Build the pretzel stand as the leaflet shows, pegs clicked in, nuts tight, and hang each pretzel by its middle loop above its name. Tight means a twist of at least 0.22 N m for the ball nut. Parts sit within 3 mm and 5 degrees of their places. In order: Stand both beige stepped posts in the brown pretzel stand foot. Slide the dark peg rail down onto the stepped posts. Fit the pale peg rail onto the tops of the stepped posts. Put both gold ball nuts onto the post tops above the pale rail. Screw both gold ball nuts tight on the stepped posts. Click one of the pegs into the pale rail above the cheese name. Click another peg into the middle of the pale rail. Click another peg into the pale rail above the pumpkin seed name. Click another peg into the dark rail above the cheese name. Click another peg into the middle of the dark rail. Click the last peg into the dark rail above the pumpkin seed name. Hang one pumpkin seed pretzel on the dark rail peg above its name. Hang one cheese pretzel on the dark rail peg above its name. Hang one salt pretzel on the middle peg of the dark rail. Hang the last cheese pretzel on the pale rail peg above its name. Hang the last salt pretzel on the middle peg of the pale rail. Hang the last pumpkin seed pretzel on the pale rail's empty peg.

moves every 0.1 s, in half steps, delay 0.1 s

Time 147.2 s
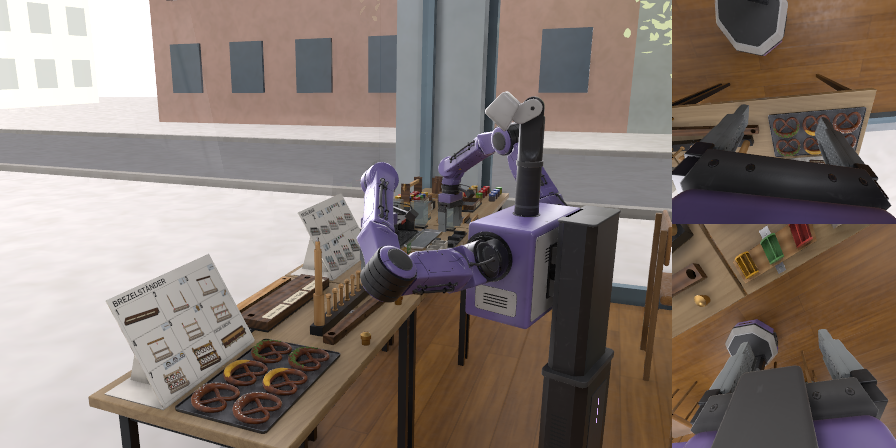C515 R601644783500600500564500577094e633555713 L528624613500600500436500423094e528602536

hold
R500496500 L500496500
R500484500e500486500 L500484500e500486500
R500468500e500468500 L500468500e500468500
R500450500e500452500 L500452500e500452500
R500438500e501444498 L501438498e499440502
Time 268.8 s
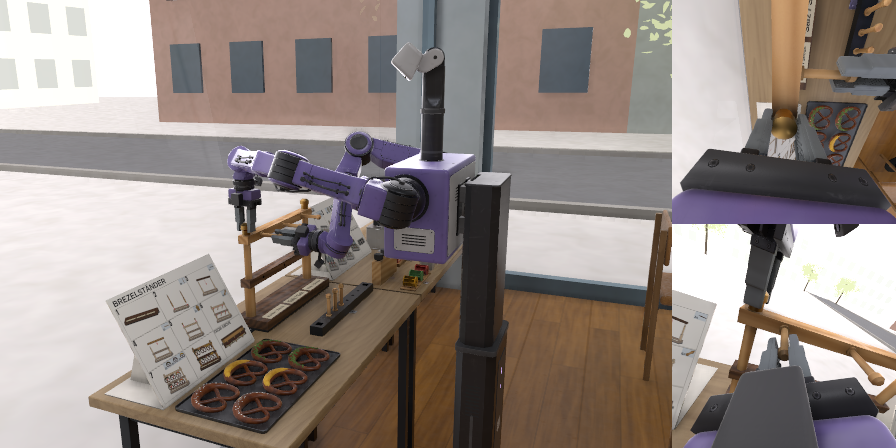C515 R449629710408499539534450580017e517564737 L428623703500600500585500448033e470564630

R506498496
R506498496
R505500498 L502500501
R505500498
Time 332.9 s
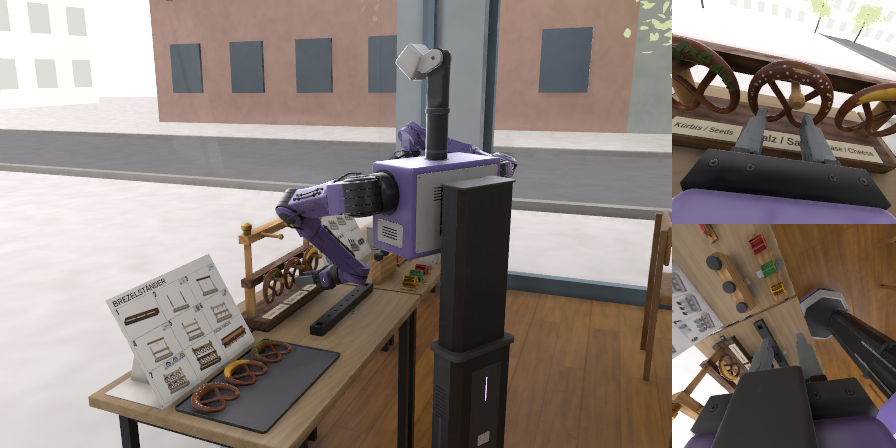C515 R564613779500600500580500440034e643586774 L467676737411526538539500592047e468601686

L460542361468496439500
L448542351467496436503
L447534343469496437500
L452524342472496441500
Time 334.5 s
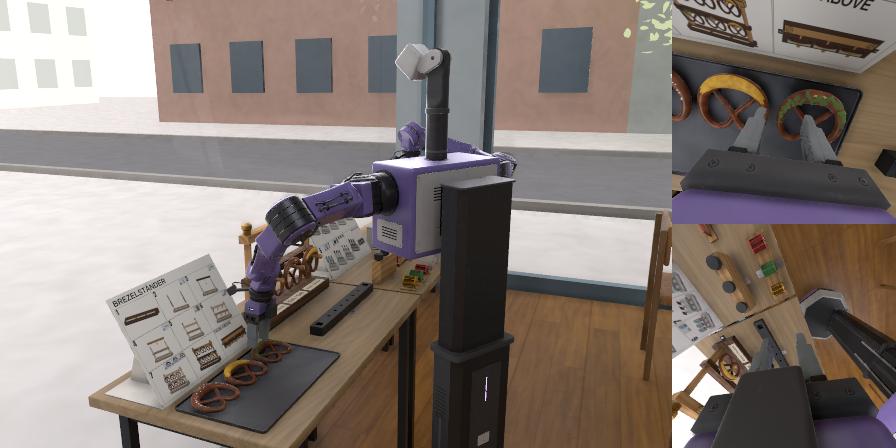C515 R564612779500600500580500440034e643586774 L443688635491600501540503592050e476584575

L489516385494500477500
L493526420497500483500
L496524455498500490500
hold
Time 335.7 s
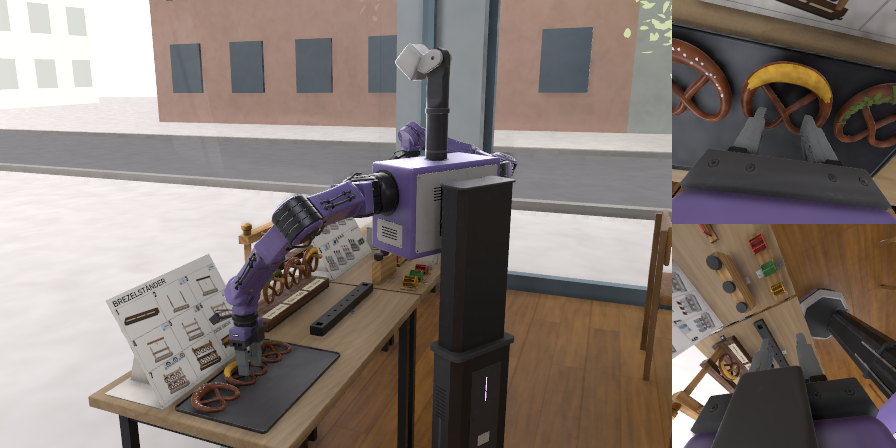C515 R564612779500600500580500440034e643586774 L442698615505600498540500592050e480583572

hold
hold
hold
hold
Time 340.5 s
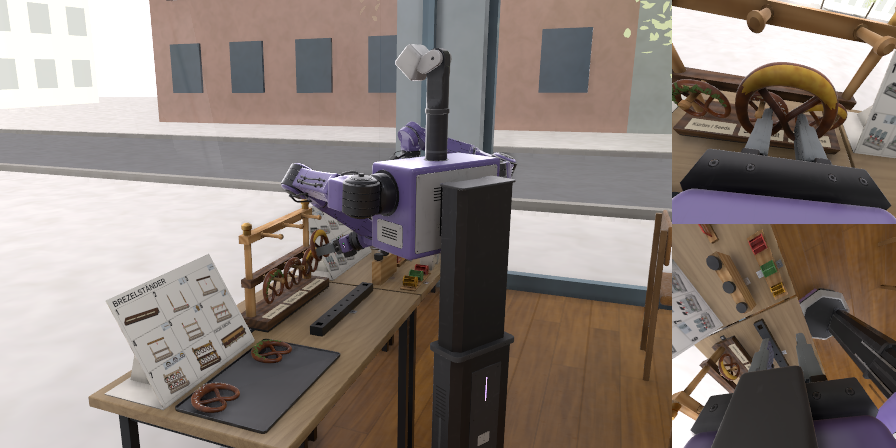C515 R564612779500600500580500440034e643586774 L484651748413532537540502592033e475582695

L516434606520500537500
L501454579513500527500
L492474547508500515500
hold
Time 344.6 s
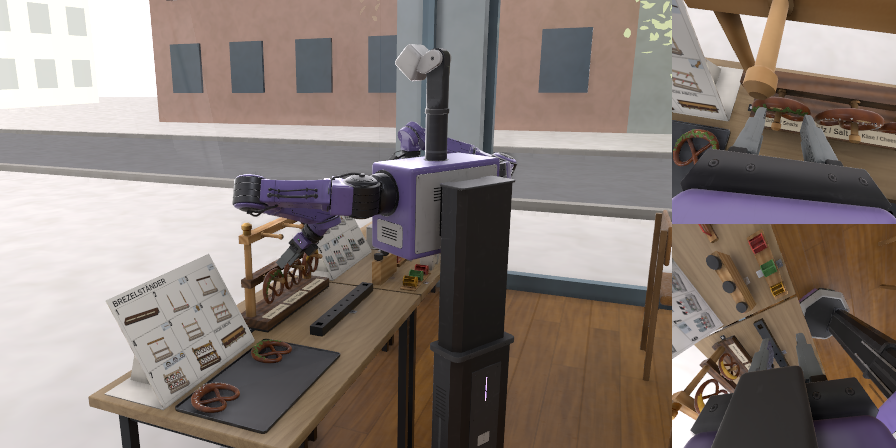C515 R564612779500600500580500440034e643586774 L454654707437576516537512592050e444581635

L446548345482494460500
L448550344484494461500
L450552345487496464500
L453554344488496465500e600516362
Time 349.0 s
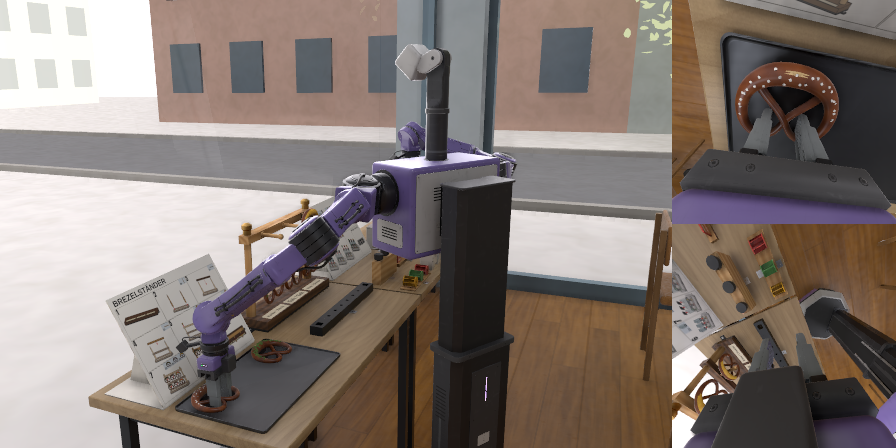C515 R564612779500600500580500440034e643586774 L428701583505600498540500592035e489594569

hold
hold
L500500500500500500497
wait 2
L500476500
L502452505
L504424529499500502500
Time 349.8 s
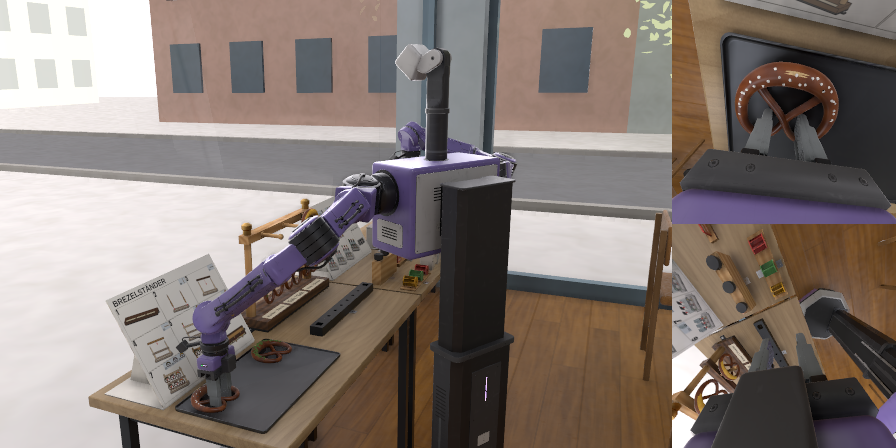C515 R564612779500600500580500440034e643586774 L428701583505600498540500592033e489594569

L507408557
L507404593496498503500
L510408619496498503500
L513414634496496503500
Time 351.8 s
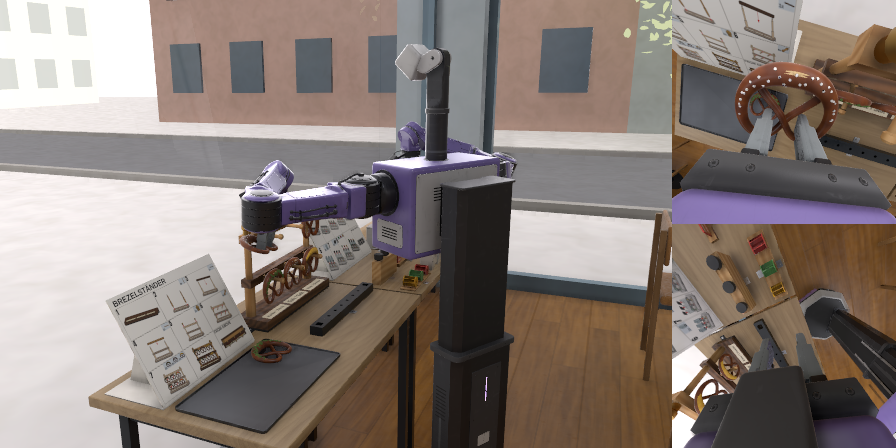C515 R564612778500600500580500440034e643586774 L447628676476597495530512595033e455582596

L578458635513500549500e441480685
L582478635518504558500
L584496636524506564500
L579516632529510571500e517444716
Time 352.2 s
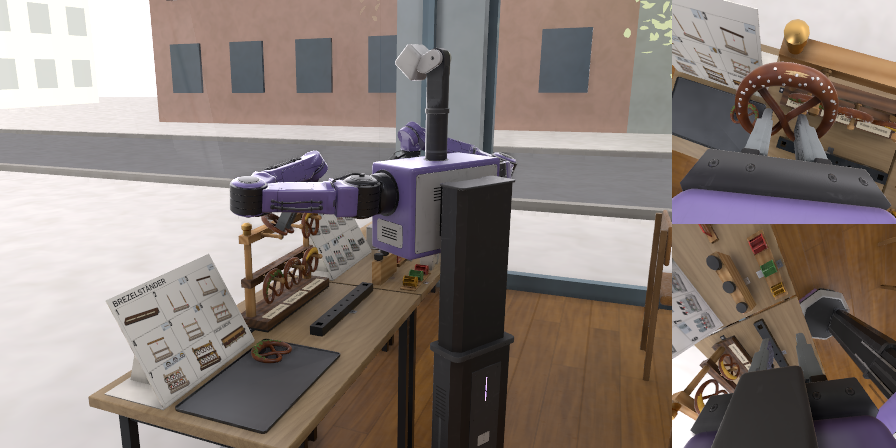C515 R564612779500600500580500440034e643586774 L459620698451587500525514596033e444579625

L571534625532514574500e550428717
L559548615536518576500e582426711
L546558604537522577500e612440704
L532566592538524575500e639458691
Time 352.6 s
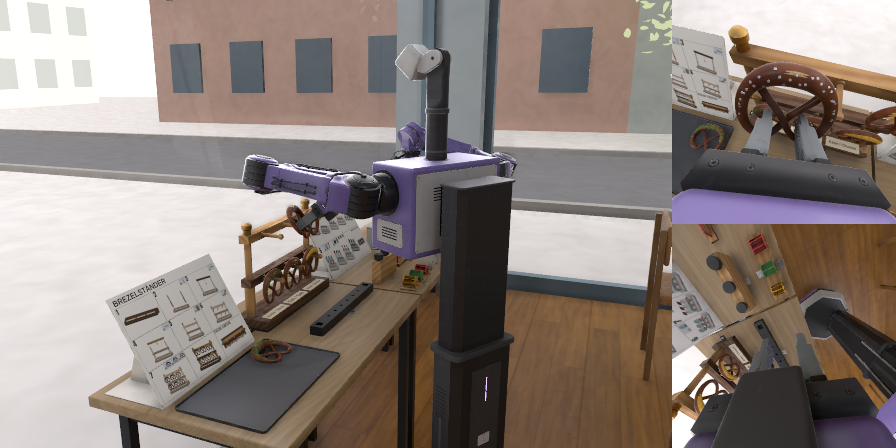C515 R564612779500600500580500440034e643586774 L471625719421559516526509596033e450568661

L521568582538524571500e659482674
L503556569533520559500e638502630
L490540555525516544500
L486522533513510527500
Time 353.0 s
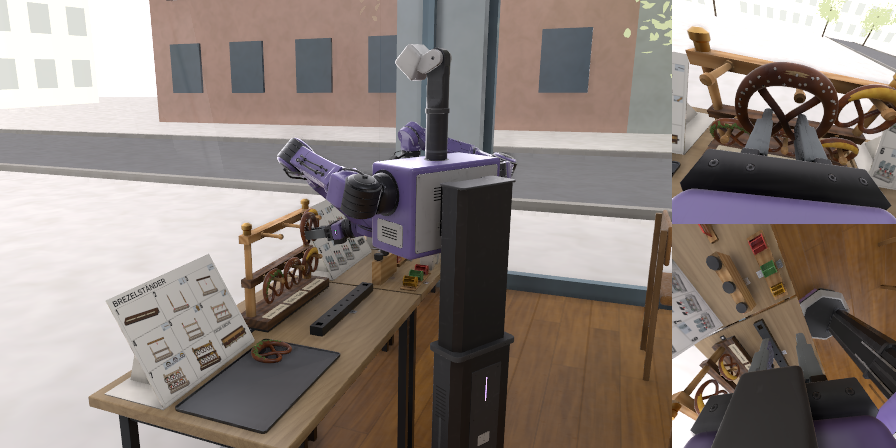C515 R564613779500600500580500440034e643586774 L475635733408518535535501594033e474564691

hold
L494504504
L498502499500502500500
hold
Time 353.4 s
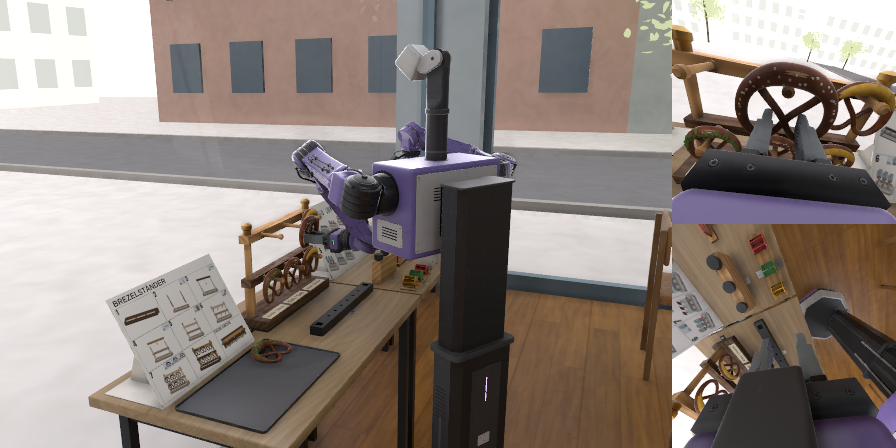C515 R564612779500600500580500440034e643586774 L473638737408505539539500592033e480566696

hold
hold
L483500507
L463500515
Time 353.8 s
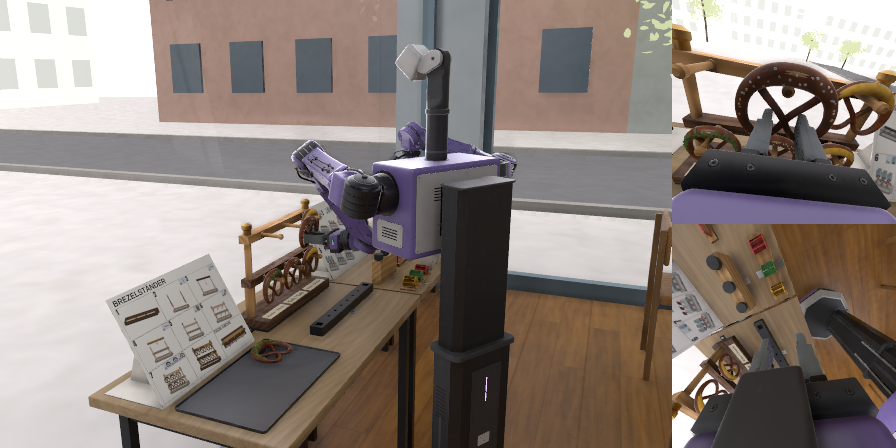C515 R564612779500600500580500440034e643586774 L473638737408505540540500592033e480566696

L446500522
L438500525
L438502525
L444504523
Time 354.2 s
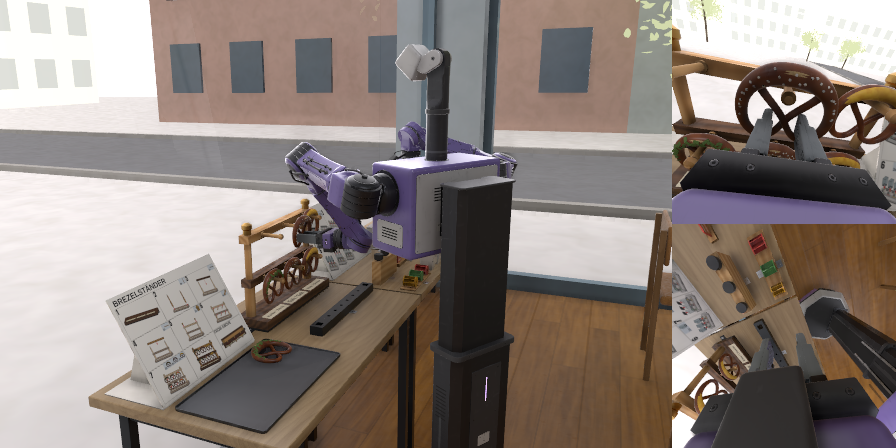C515 R564612779500600500580500440034e643586774 L466638741408505540540500592033e475567693

L458508517
L474512512
hold
hold
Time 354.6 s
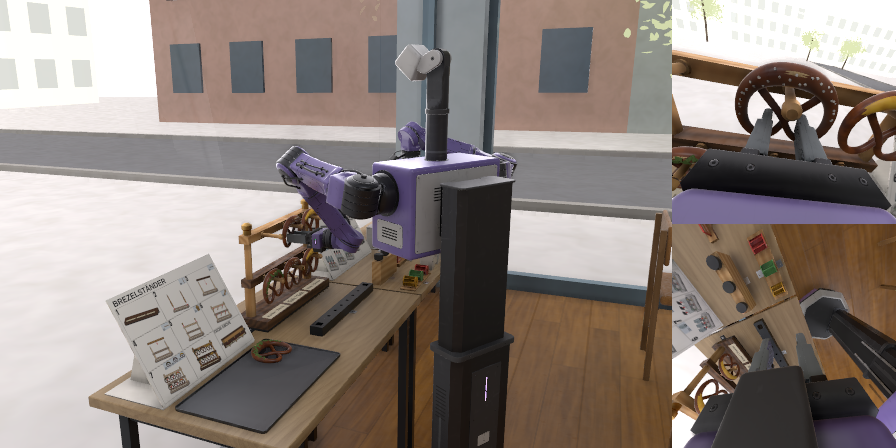C515 R564612779500600500580500440034e643586774 L458639744408505540540500592033e469570689

hold
hold
L500500500500500500514
hold
hold
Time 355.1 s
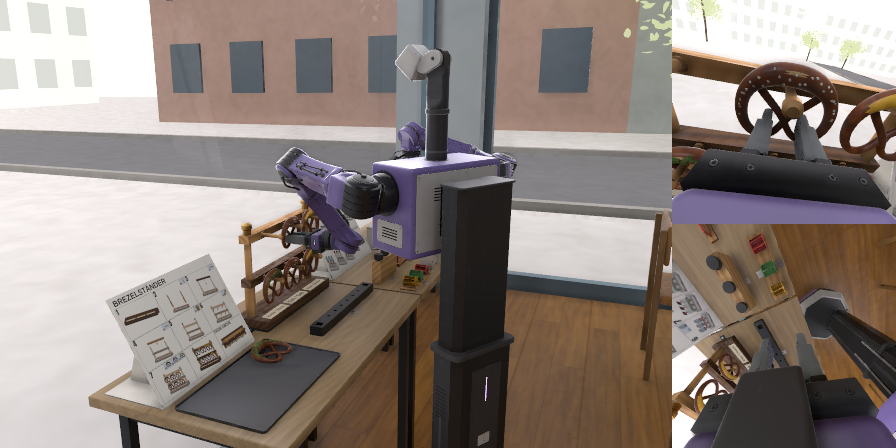C515 R564612779500600500580500440034e643586774 L458640744408505540540500592041e469571689

hold
L504500497
L523498489
L545500478499498497500
L562510457495498488500
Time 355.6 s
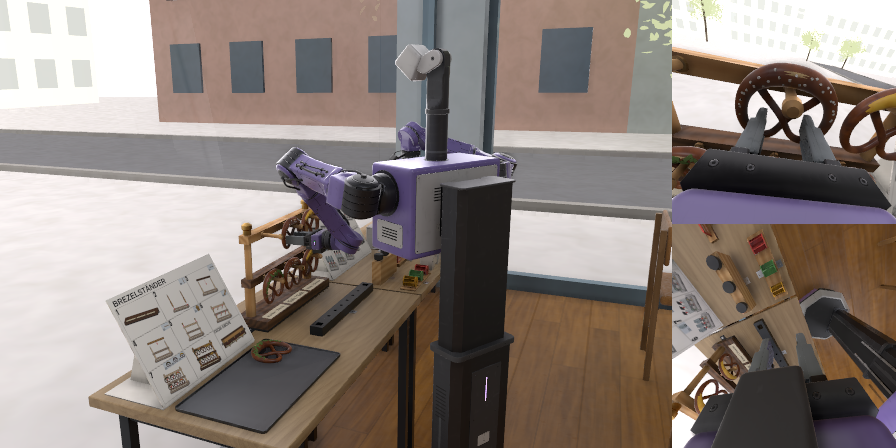C515 R564612779500600500580500440034e643586774 L459640744408505540540500592047e470571689

L562528435489496477500
L540556408480494456500
L512584387470492440503
L486606372464490428500
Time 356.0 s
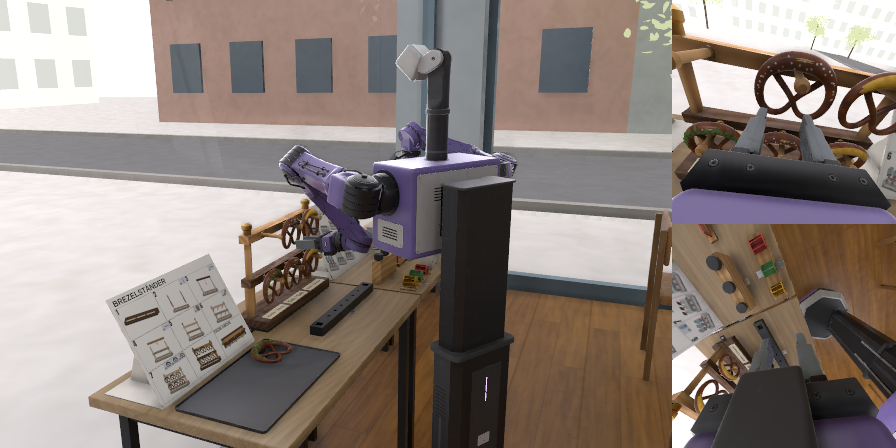C515 R565613779500600500580500440034e643586774 L468644735409517538538501592047e470570689

L474614364464490424500
L470616360466490425500
L471612358468492426500
L471604358469494428500
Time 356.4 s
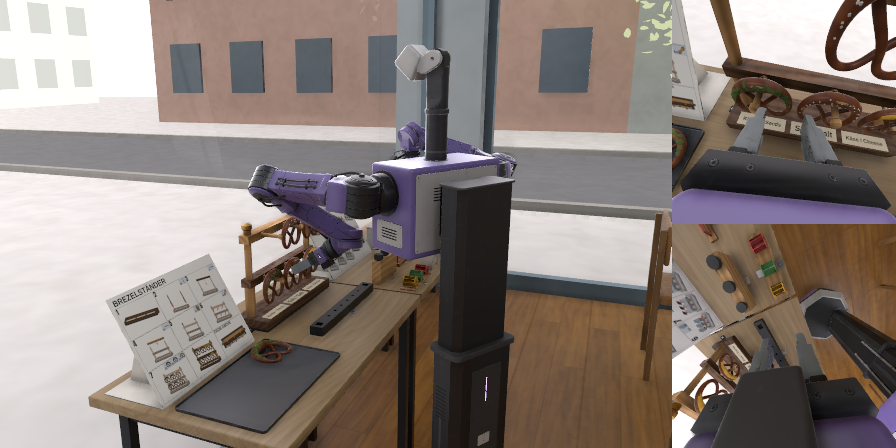C515 R564612779500600500580500440034e643586774 L465662714423559525534505594050e449581663

L467596356471496429500
L465584351473500428500
L465572346477502430500
L471552340481502435500
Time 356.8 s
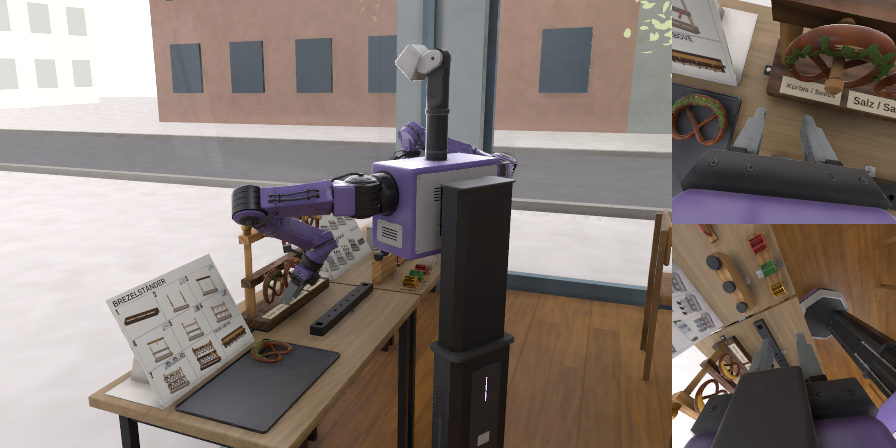C515 R564612779500600500580500440034e643586774 L459680687457590508535508593050e446587615

L479534337486502439500
L487526339489502445500
L493524349491502451500e604498369
L495530381494502463500
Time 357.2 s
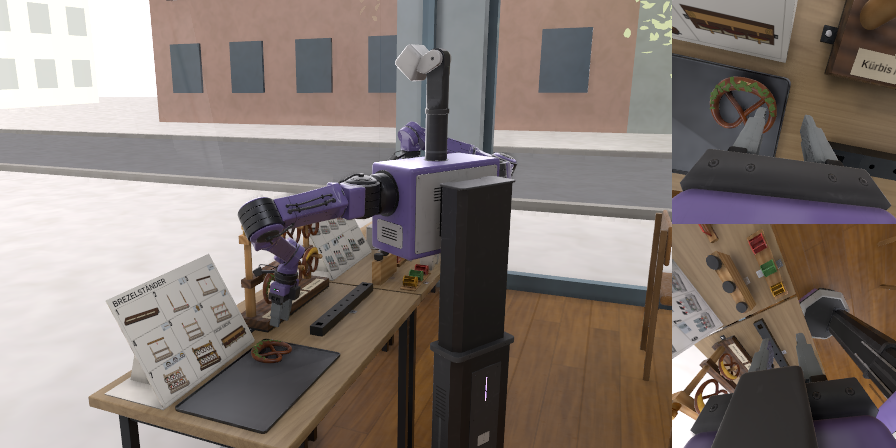C515 R564612779500600500580500440034e643586774 L456685664487599501538504592050e459588591

L499536417495502475500
L500528455
hold
L499506493
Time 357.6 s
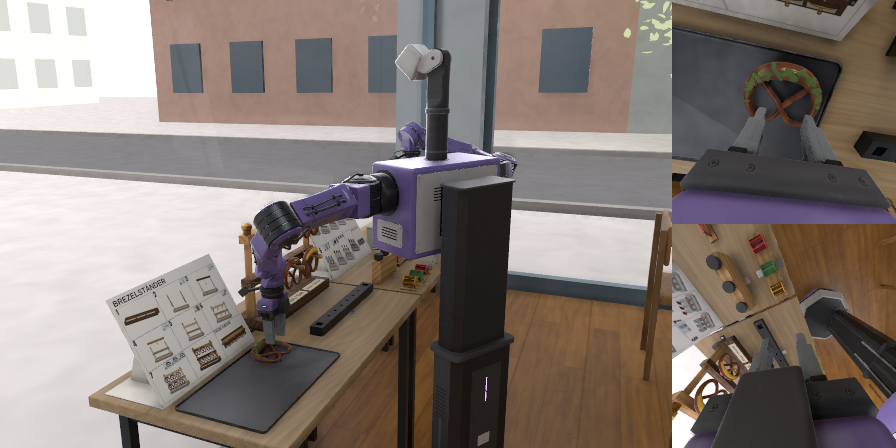C515 R564612778500600500580500440034e643586774 L455691648504600499539500592050e468588581

hold
L500500500
hold
hold
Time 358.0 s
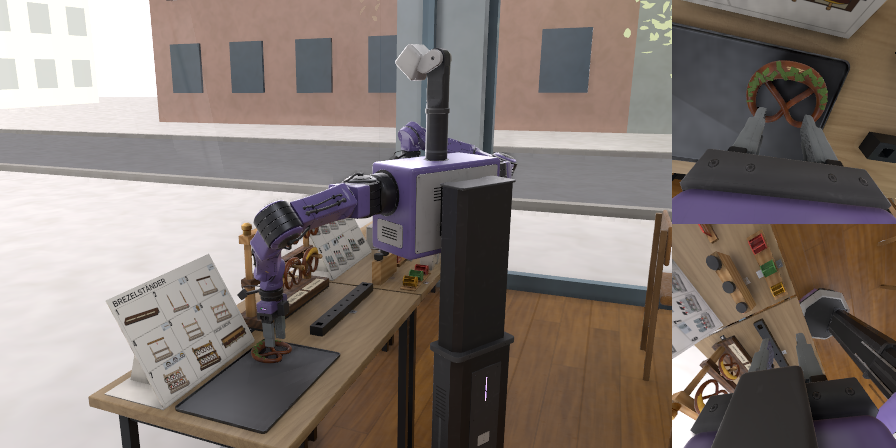C515 R564612779500600500580500440034e643586774 L455691647504600498539500592050e468588581

hold
L501500503
hold
L499500502
hold
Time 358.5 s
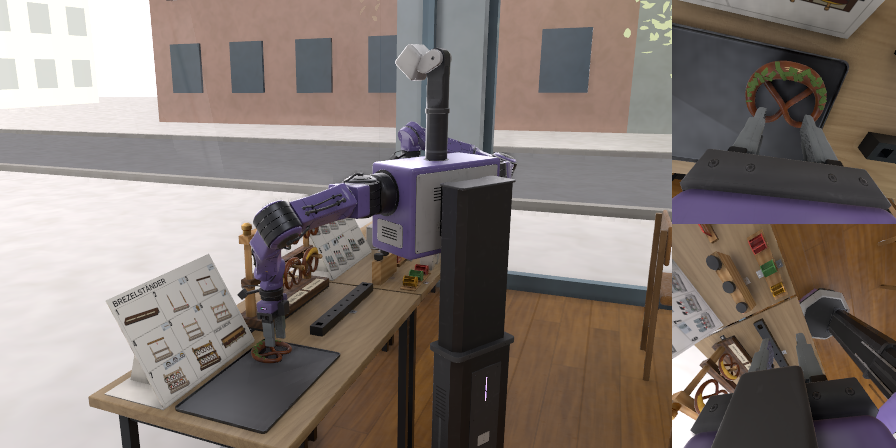C515 R564612779500600500580500440034e643586774 L455691647504600498539500592050e468588581

hold
hold
L503520499
L503542499
L504556497
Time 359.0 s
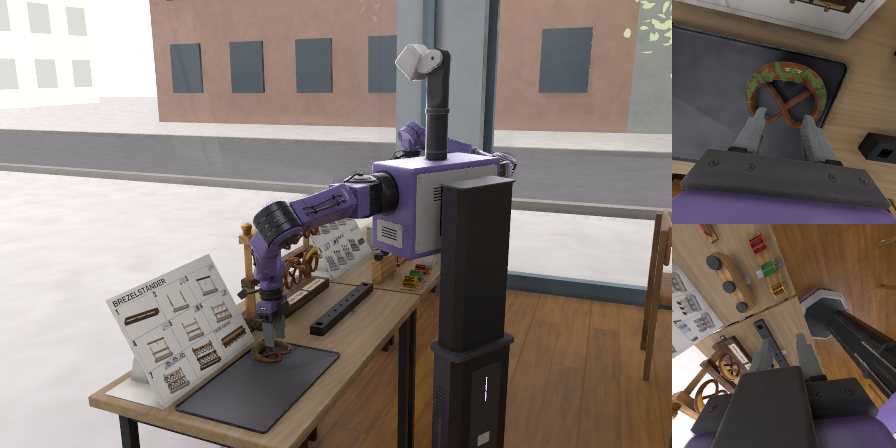C515 R564612779500600500580500440034e643586774 L455692647504600498539500592050e467588581

L501556498
L501538498500502500500
hold
hold
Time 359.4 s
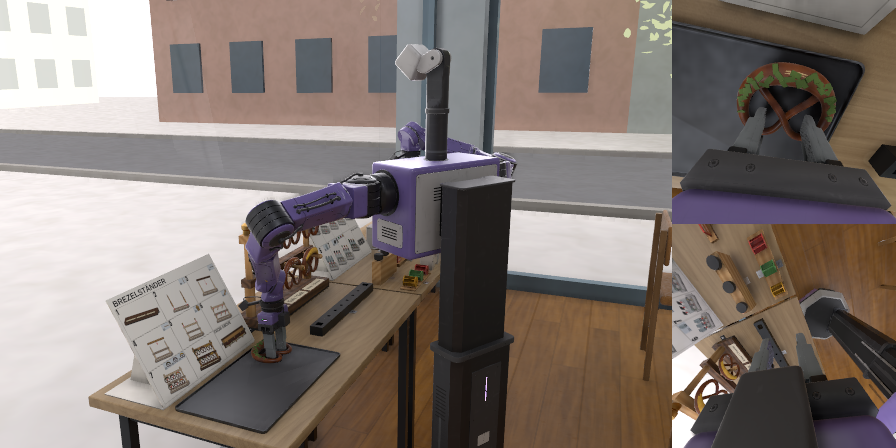C515 R564612779500600500580500440034e643586774 L455701647505600498539500592050e462589587

hold
L500500500500500500497
L500500500
L500500500500500500497
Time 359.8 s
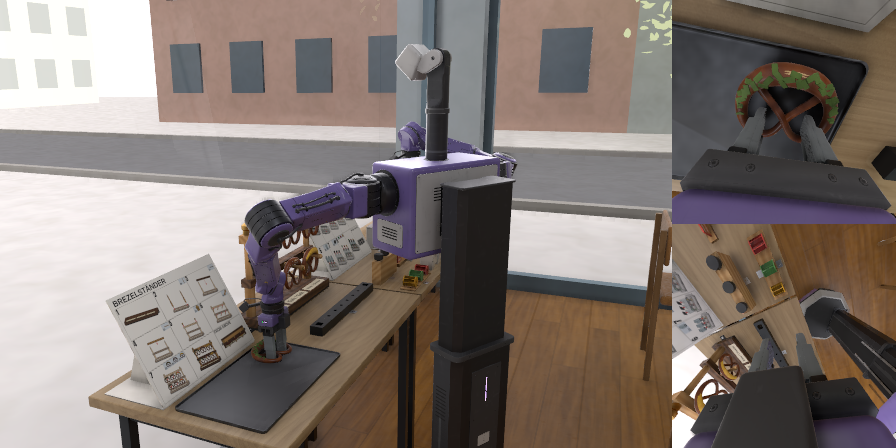C515 R564612779500600500580500440034e643586774 L456701647504600498540500592047e462589587

hold
L500500500500500500497
hold
L500500500500500500497
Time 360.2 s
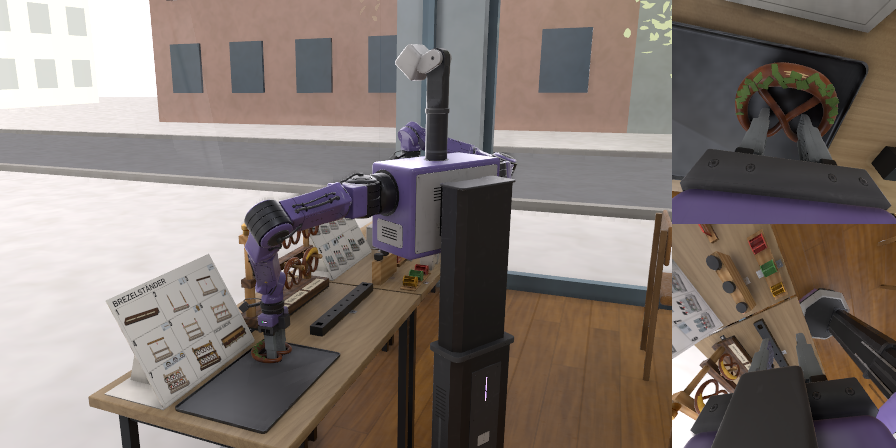C515 R564612779500600500580500440034e643586774 L456701647504600498540500592041e462589587

hold
L500500500500500500497
hold
L500500500500500500497
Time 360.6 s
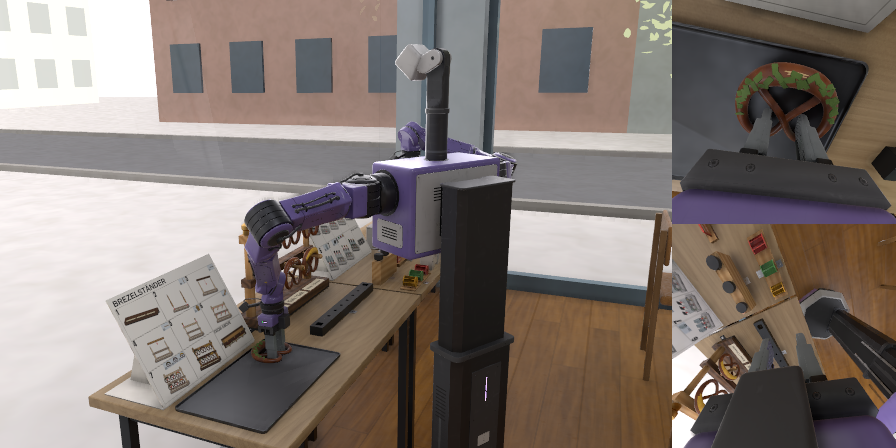C515 R564612779500600500580500440034e643586774 L455701647505600498540500592035e462589587

hold
L500500500500500500497
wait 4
L501500498
hold
hold
hold
L500478500
L499454502501500503500
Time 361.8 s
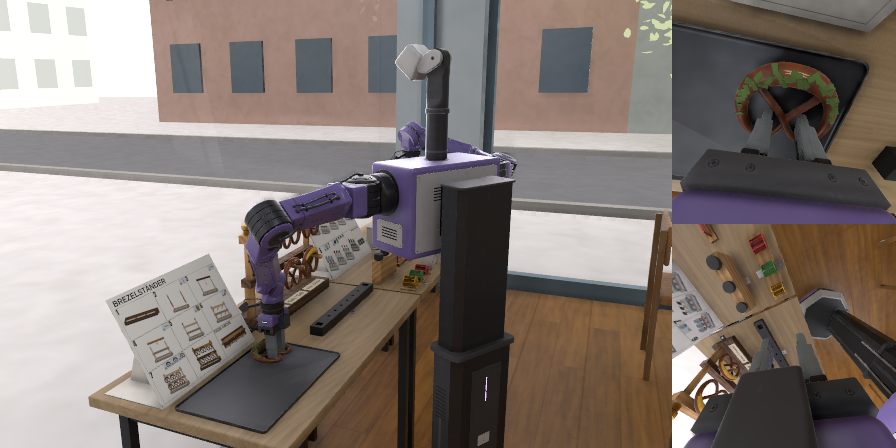C515 R564612779500600500580500440034e643586774 L456701647505600498540500592033e462589587

L492438512511500514500
L484440523521500530500
L472462538533502550500
L466482554539502564500
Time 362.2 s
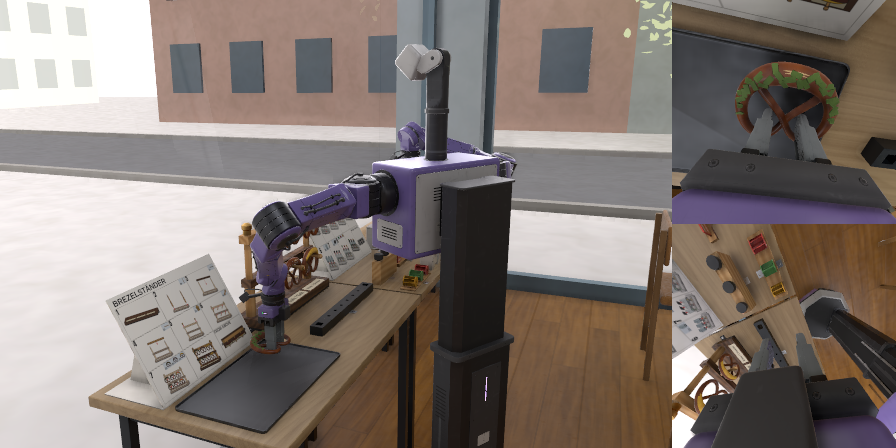C515 R564612779500600500580500440034e643586774 L454693648498600502540499592033e469588580

L468492569544502573500
L471488584545502576500
L483468597542502577500e498568517
L494446606539500578500e494584526
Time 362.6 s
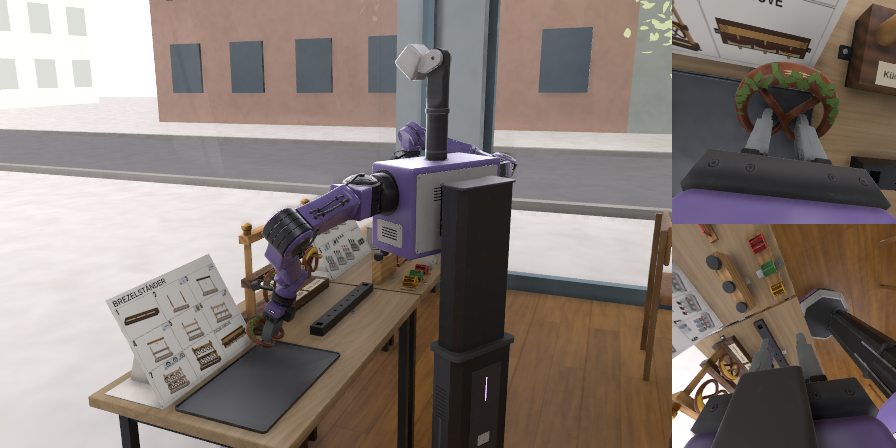C515 R564612779500600500580500440034e643586774 L449691657461589523542495590033e474592577

L505420614537500581500e521616524
L517400618536498583500e563646523
L533384617534498580500e595658525
L547370615531496572500e594648540
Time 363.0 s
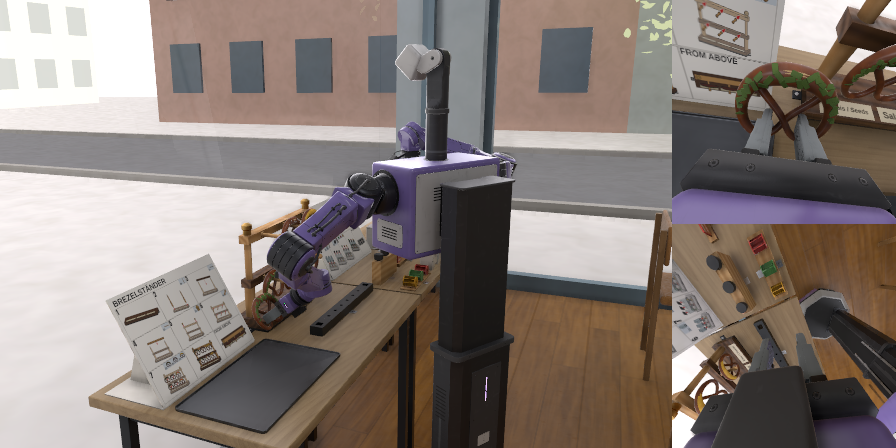C515 R564612779500600500580500440034e643586774 L448681674428557538544496590033e477609580

L553362605525496562500e565620557
L553358596520496550500e537596568
L547360584513494540500e521578573
L538368575510494530500e514568579
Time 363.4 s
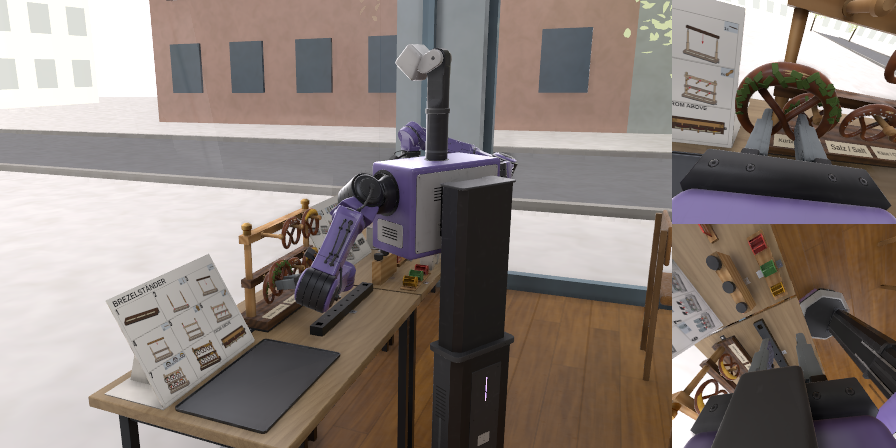C515 R564612779500600500580500440034e643586774 L456659692412521542543498590033e489631588

L520392564507494521500e509554572
L502422550504496513500e493536559
L493456532e486518538
Le487506518
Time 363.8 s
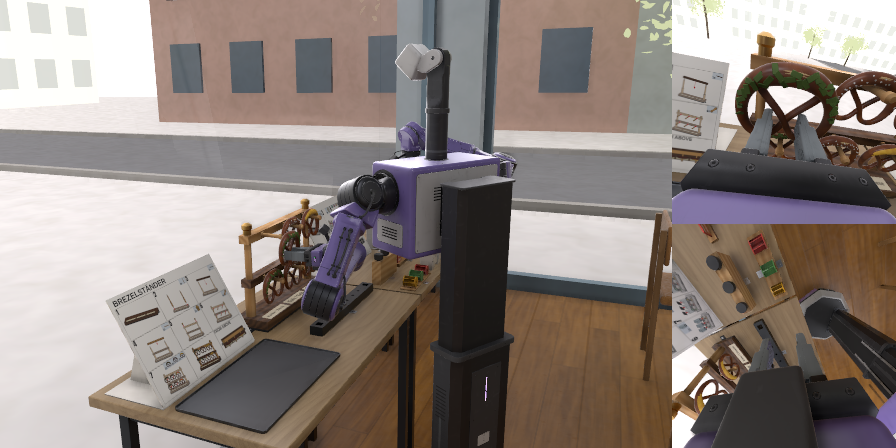C515 R564612779500600500580500440034e643586774 L460640703408507540540500592033e491641600

L496494504
hold
hold
hold
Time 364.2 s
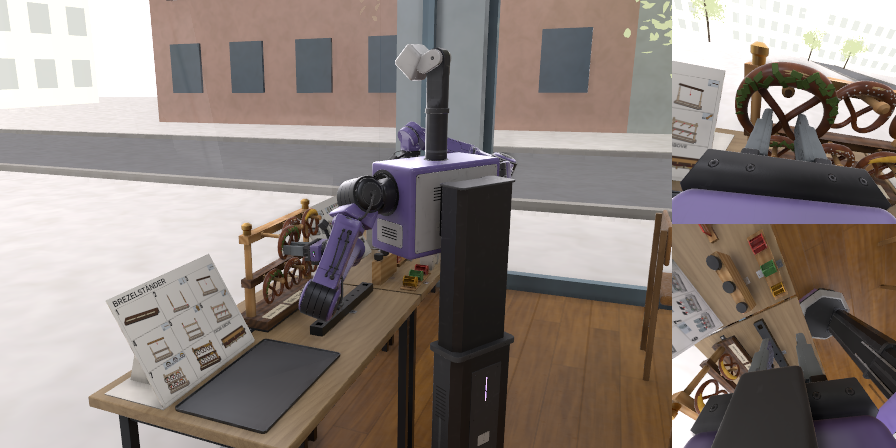C515 R564612779500600500580500440034e643586774 L459638705408506539539500592033e490642603

L483500507502500501500
L463498515
L446498522
L439500523
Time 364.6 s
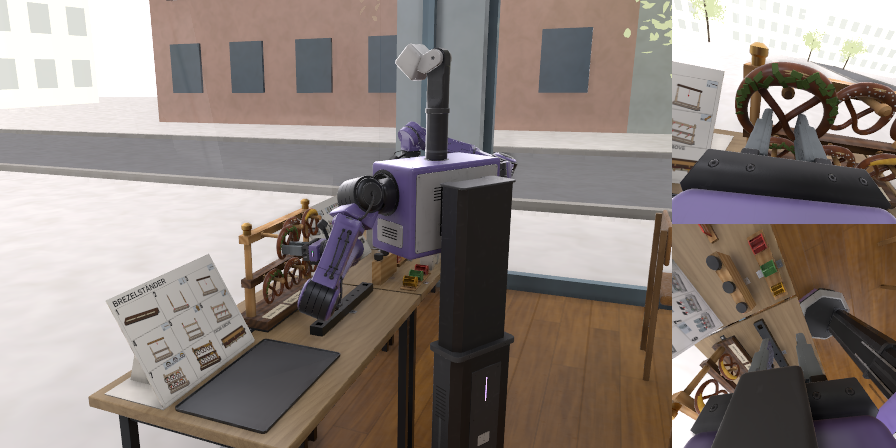C515 R564612779500600500580500440034e643586774 L457638706408505539540500592033e488642603

L440502526
L444504523e479496514
L460510518e494502508
L475512510e503504504
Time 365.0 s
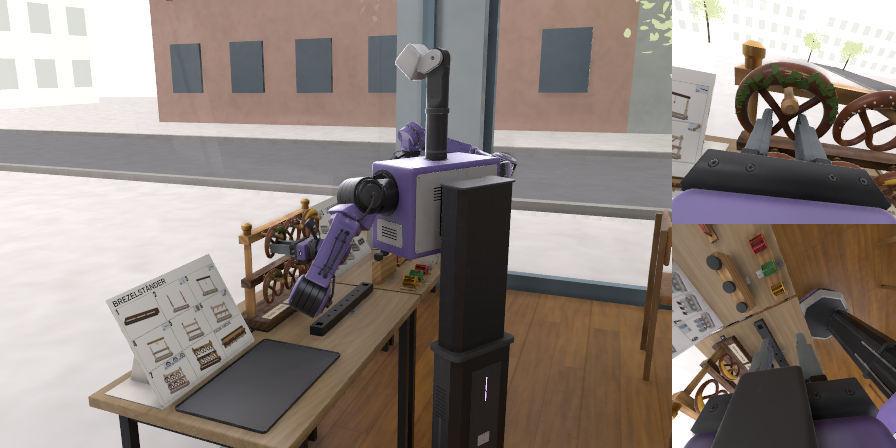C515 R564612779500600500580500440034e643586774 L447638710408505539539500592033e483641606

L489510504500502500500e504502500
L497506501e501500498
hold
L500500500
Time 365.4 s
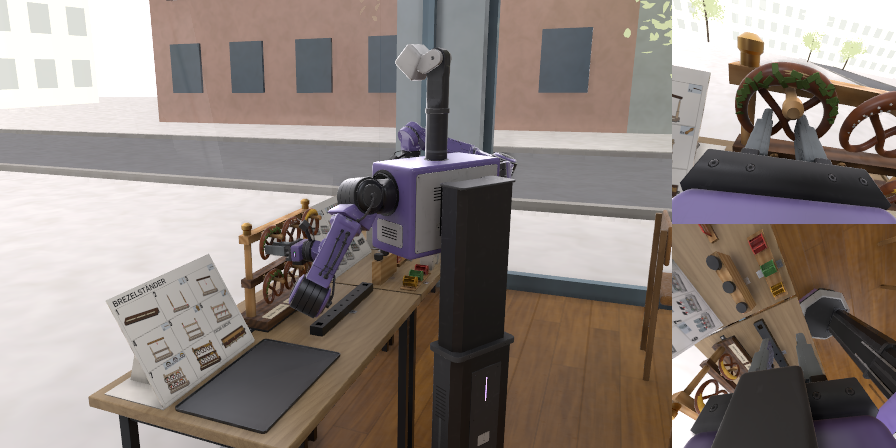C515 R564612779500600500580500440034e643586774 L444640712408505540540500592033e483641607

hold
hold
L500500500500500500514
hold
hold
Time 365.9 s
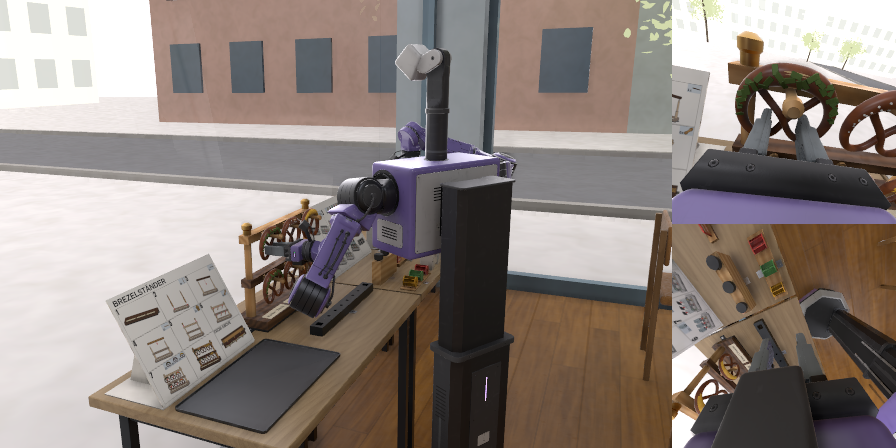C515 R564612779500600500580500440034e643586774 L444640712409505540540500592047e483641607

hold
L512500495
L530498486
L552500477
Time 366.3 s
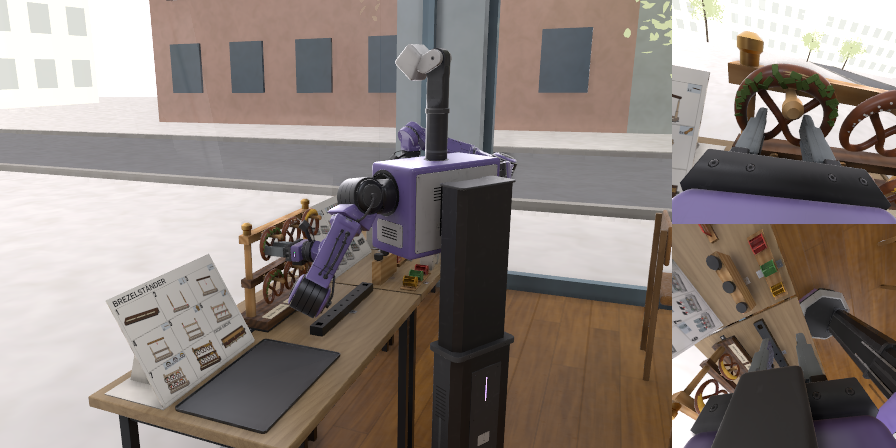C515 R564612779500600500580500440034e643586774 L444640712409505540540500592047e483641607

L572502469
L586508463e540506473
L597510459e533502474
L600512456e538502474
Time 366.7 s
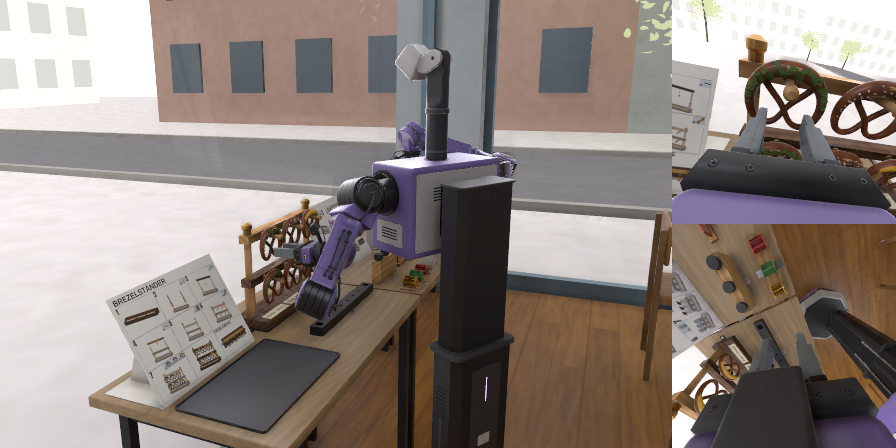C515 R564612779500600500580500440034e643586774 L455640707409505540540500592047e488642603

L603512456e544502475
L595512458e538502479
L582510465e530500486
L560508474e521500490
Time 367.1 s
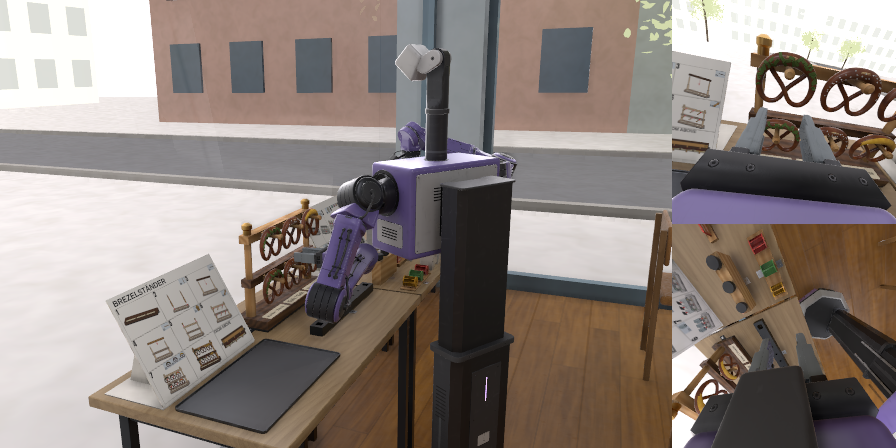C515 R564612779500600500580500440034e643586774 L471642700409505540540500592047e495642599

hold
hold
hold
hold
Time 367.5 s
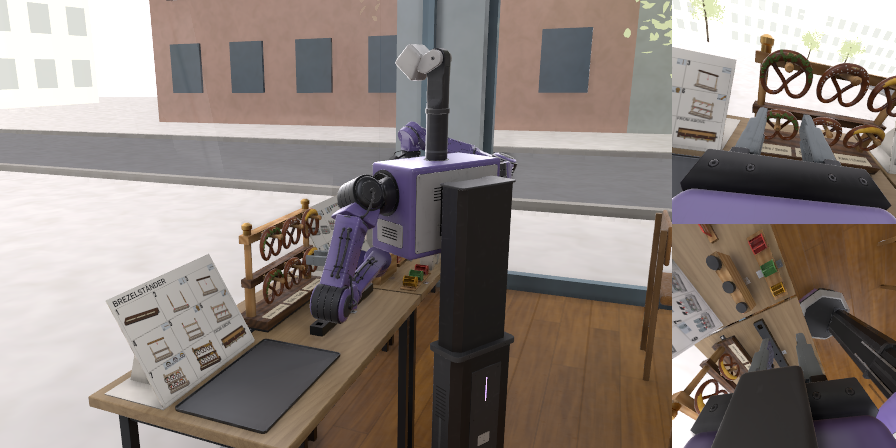C515 R564612779500600500580500440034e643586774 L479643697409505540540500592047e497642597

hold
hold
hold
hold
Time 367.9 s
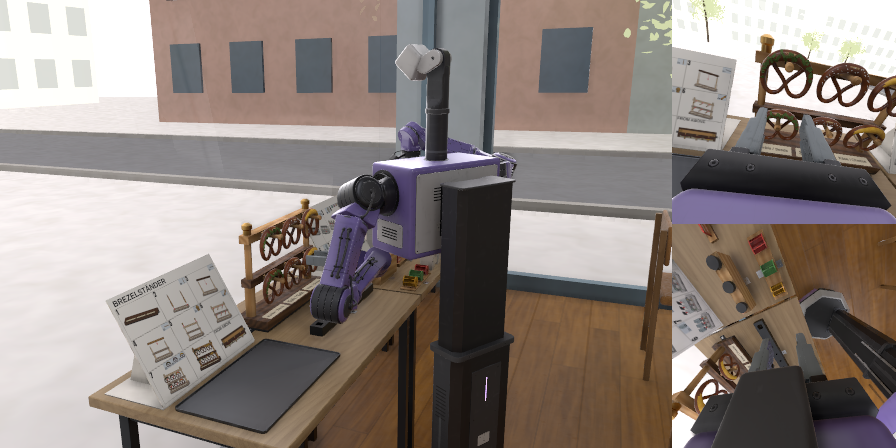C515 R564612779500600500580500440034e643586774 L479643697409505540540500592047e497642597

hold
hold
hold
hold
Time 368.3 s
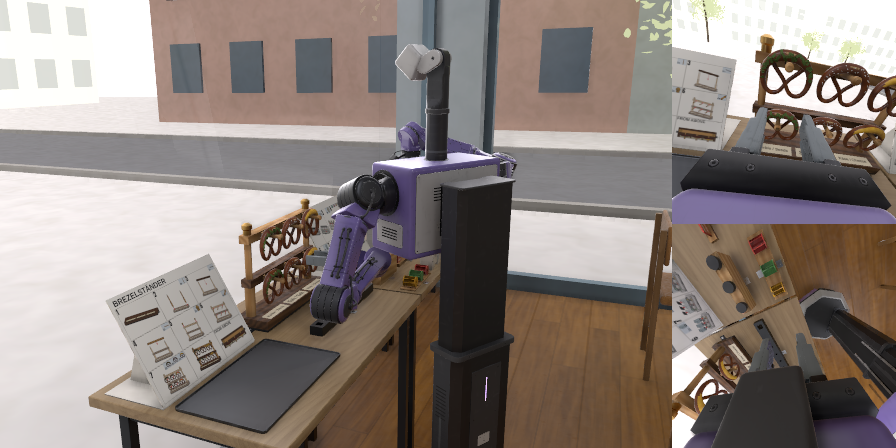C515 R564612779500600500580500440034e643586774 L479643697409505540540500592047e497642597

done
